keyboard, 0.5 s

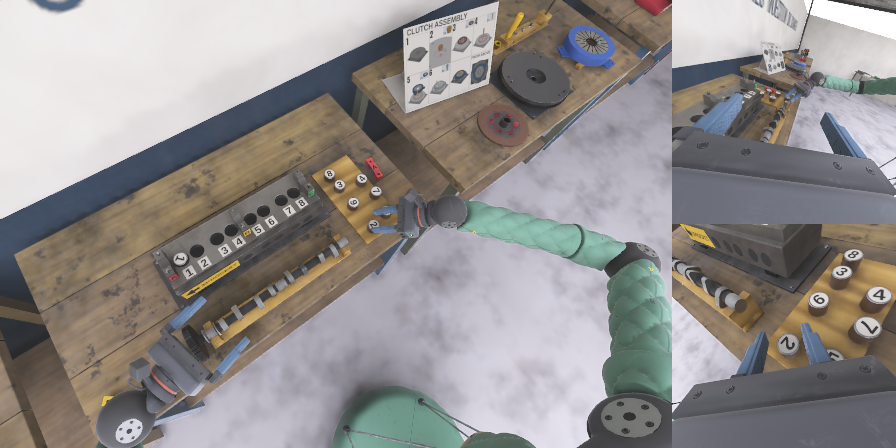R 195 912 411, -81 58 10, 13 0 99, 47. L -166 708 92, 63 7 77, 78 -3 -63, 110. Base. Camera 983, 7 91 40, 100 -8 0

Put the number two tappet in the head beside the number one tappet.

R> a1 f8 L> r1
